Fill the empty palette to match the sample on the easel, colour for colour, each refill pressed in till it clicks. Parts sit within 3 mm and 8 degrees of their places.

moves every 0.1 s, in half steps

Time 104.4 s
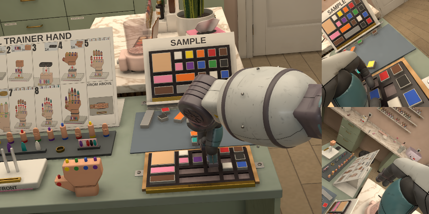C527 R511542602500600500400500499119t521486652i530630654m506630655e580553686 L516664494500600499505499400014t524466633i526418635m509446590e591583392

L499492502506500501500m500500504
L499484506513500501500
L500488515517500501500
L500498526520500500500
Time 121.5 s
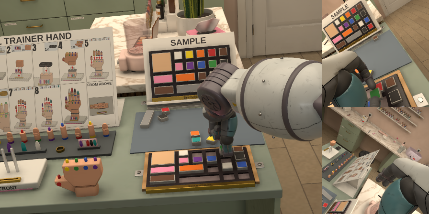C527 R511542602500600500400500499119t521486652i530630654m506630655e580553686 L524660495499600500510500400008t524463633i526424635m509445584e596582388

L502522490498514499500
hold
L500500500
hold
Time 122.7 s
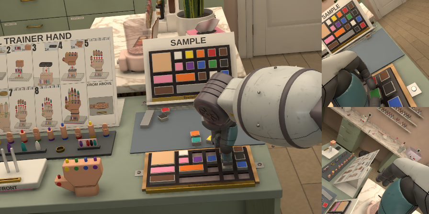C527 R511542602500600500400500499119t521486652i530630654m506630655e580553686 L525664494500600499504499400009t524464633i526424635m509445584e596583389

Lt500502500i500498500
hold
Lt500503500i499496500
Lt500502500i499496500
Lt500501500i499496500
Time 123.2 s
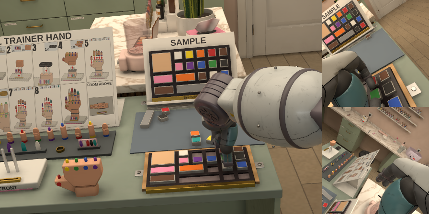C527 R511542602500600500400500499119t521486652i530630654m506630655e580553686 L525664494500600499504499400013t524467633i526421635m509445584e596583389

Li499497501
L500498500
L499492502506500501500
L499486506513500501500i500499500
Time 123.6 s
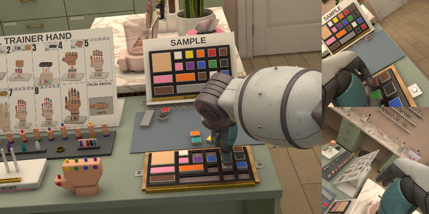C527 R511542602500600500400500499119t521486652i530630654m506630655e580553686 L525663494500600502504503400015t524467633i526418636m509445584e596583388

L499490517518500499500t500499500m500500504
L501500527520500498500m500500506
L500520520513500499500m500500507
L501534507m500500505
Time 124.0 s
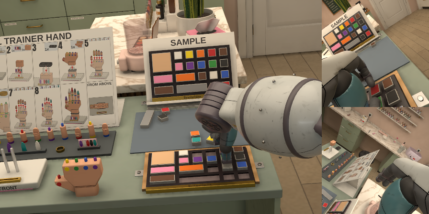C527 R511542602500600500400500499119t521486652i530630654m506630655e580553686 L525664499500599513504513401013t525466632i526418635m509446590e598587388

L501526503
L501522503
hold
Lt500502503
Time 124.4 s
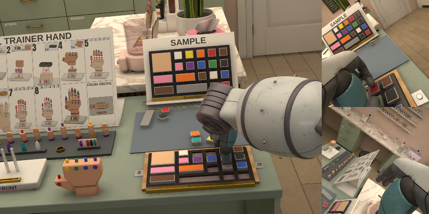C527 R512542602500600500400500499119t521486652i530630654m506630655e580553686 L525664498499599512504512401012t524464630i526418635m509446592e598588388

L500516504t500502504
L502500505e500496500
L502482505503502499500t500503505e498490499
L498476510503510499500t500502504e489492504
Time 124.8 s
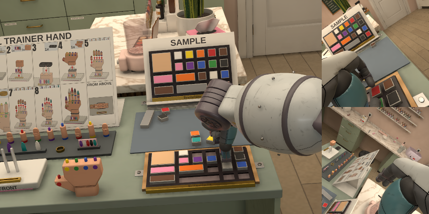C527 R511543602501600500400501499119t521486652i530630654m506630655e580553686 L525662499500599512502512401015t524467635i526418635m509446592e597586388

L494480515498516499500t500500501
L490486528496524500500t500499498m500500501
L485492539493532501500
L480498550490534502500
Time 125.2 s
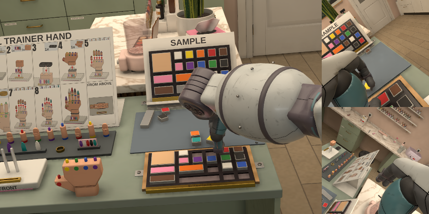C527 R511542602500600500400500499119t521486652i530630654m506630655e580553686 L522659506501600509482509402014t524466633i526418635m509446593e589587394

L480500557488534502500
L480502555490534502500e427498567
L484502547492534503500e436494562
L490504533492528503500
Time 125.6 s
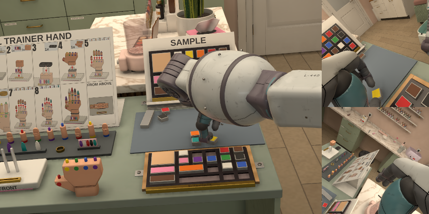C527 R511542602501600500400501499119t521486652i530630654m506630655e580553686 L518660517501600502458502409014t524466633i526418635m509446593e573587408

L496510518493520501500
L497504507497510501500
hold
hold
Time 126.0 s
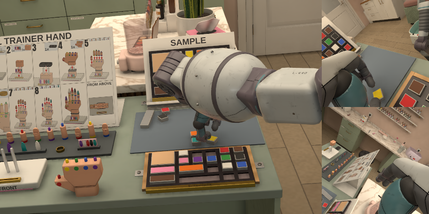C527 R511542602500600500400500499119t521486652i530630654m506630655e580553686 L518661518500600500452500412014t524466633i526418635m509446593e570587412

hold
L502512505
L506522511499502502500
L505524509
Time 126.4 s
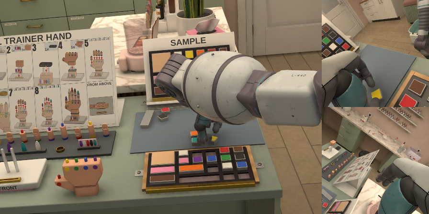C527 R511542602500600500400500499119t521486652i530630654m506630655e580553686 L519664519500600499451499413014t524466633i526418635m509446593e569588413

L501516503500500500500
hold
hold
Lt500499500i500502500
Lt500496500i500505500
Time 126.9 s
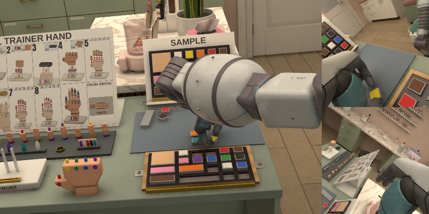C527 R511542602500600500400500499119t521486652i530630654m506630655e580553686 L519665519500600500452500412014t524466633i526418635m509446593e569589413

hold
Lt500496500i501505500
Li501505500
Lt500501500i500502500
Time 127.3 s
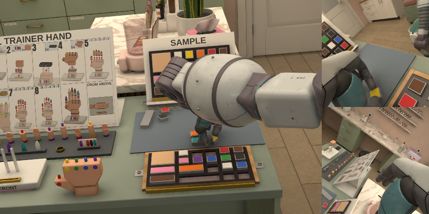C527 R511542602500600500400500499119t521486652i530630654m506630655e580553686 L519665520500600500452500412007t524462634i527423636m509446593e569589413

Lt500501499i500501499m500500499
L500502500t500499498i500501498m500500496
L500500500t500497499i500503499
L500492500m500500496
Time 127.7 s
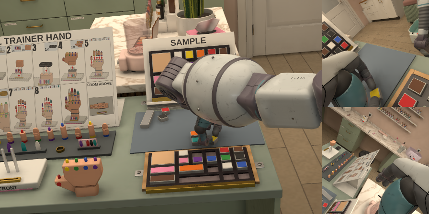C527 R511542602500600500400500499119t521486652i530630654m506630655e580553686 L519665519500600500452500412008t524463633i526424635m509445590e569590413

L501484498500498500500m500500496
L498472495500492500500m500500496
L492466488500484500500m500500496e511478481
L482472477500474500500e518478473
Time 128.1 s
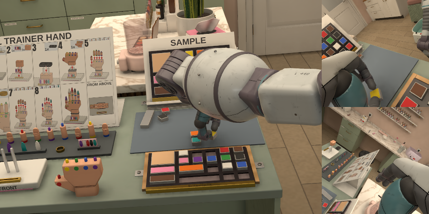C527 R511542602500600500400500499119t521486652i530630654m506630655e580553686 L518660518500600499457499410008t524463633i526424636m509445585e571587411

L476484465500468500500e527486468
L471494457500466500500e530490465
L468500453502466501500e532494466
L469508456502464501500e531496470
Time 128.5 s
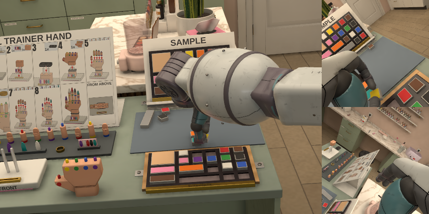C527 R511543602501600500400501499119t521486652i530630654m506630655e580553686 L512658510500600499481500402008t524463633i526424636m509445584e576584404

L473510462500466500500
L483522473500472500500
L489528484499480502500
L494520493499488502500
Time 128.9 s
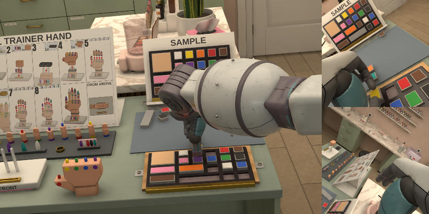C527 R511542602500600500400500499119t521486652i530630654m506630655e580553686 L508662503501600500502500400008t524463633i526424636m509445584e581585400

hold
hold
hold
hold
L500502500
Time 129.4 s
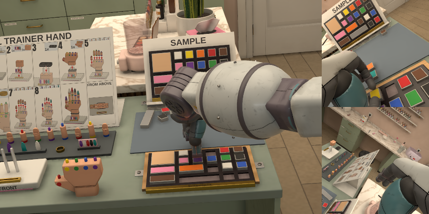C527 R511542602500600500400500499119t521486652i530630654m506630655e580553686 L507663503500600499504499400008t524463633i526424636m509445584e581585400

L500506500
L502508501t501497499
L502506501t500499500i500501500
Lt500501500i500499500
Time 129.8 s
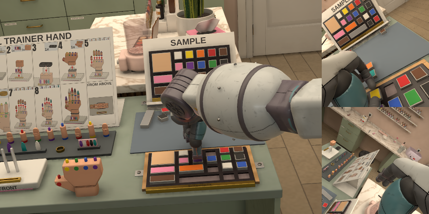C527 R511542602500600500400500499119t521486652i530630654m506630655e580553686 L507664503500600499504499400008t524463634i526424636m509445584e581585400

hold
Lt500502500i500498500
Lt500503500i499495500m500500504
Li499495500m500500506
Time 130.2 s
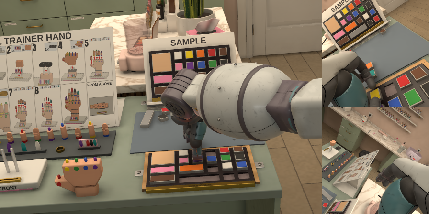C527 R511542602500600500400500499119t521486652i530630654m506630655e580553686 L507664503500600499504499400011t524465633i526422636m509446584e581585400

Lt500501500m500500507
Lm499500505
L499492502506500501500
L499484506513500499500m500500502
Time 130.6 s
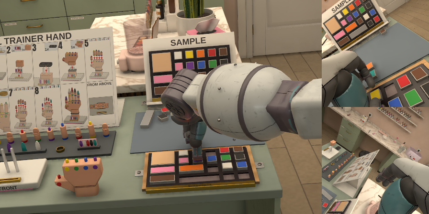C527 R511542602500600500400500499119t521486652i530630654m506630655e580553686 L507663504500600501504501400013t524466633i526418636m508446592e582586400

L500488515518500499500
L500498524520500500500m500500501
L500520520514500502500e504522502
L499534508
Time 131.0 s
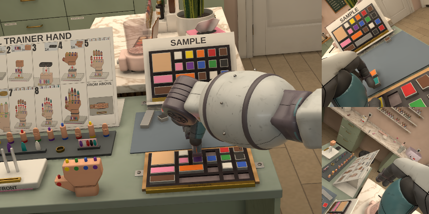C527 R511542602500600500400500499119t521486652i530630654m506630655e580553686 L507663508499599513504513401013t524466633i526418636m508446593e584590399

L500528500
hold
L501522503
Lt501502503
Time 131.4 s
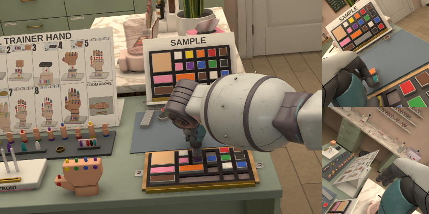C527 R512542602500600500400500499119t521486652i530630654m506630655e580553686 L507664508499599513504513401012t524464631i526418636m508446593e583590399

L501518503t501502504
L501500503t501503504
L501482507t501503505
L499476517498498499500
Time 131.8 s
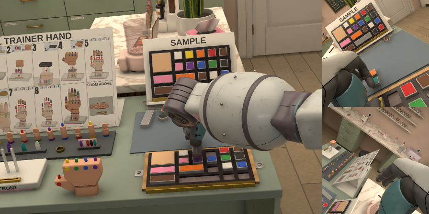C527 R511543602501600500400501499119t521486652i530630654m506630655e580553686 L507663508499599513504513401014t524466634i526418636m508446593e583590399

L500478530494498499500t500500501
L503488563487498499500t500499498e456474535
L503496584486496498500e440472552
L498500574485496500500
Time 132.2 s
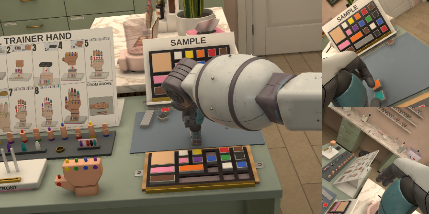C527 R511542602500600500400500499119t521486652i530630654m506630655e580552686 L508659520500600505507505400014t525466634i526418636m508446593e575585406

L500508546489496500500
L500504520496498500500
L501500503
hold
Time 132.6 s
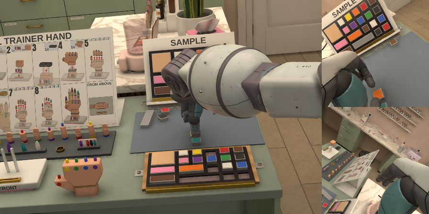C527 R511542602501600500400501499119t521486652i530630654m506630655e580553686 L507661526500600500508500400013t525466633i526418636m508446593e570584411

hold
hold
hold
L499500502
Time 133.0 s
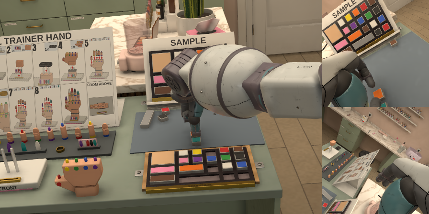C527 R511542602500600500400500499119t521486652i530630654m506630655e580553686 L507660526500600500508500400013t525466633i526418636m508446593e570584411

L499500502
hold
hold
hold
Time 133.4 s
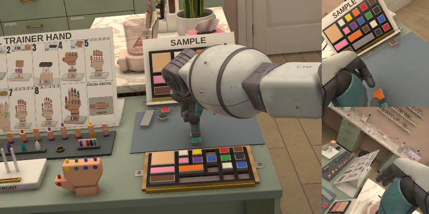C527 R511542602500600500400500499119t521486652i530630654m506630655e580553686 L507660526500600500508500400013t525466633i526418636m508446593e570584411

L501512507
L501524513
L500524509
L499516502
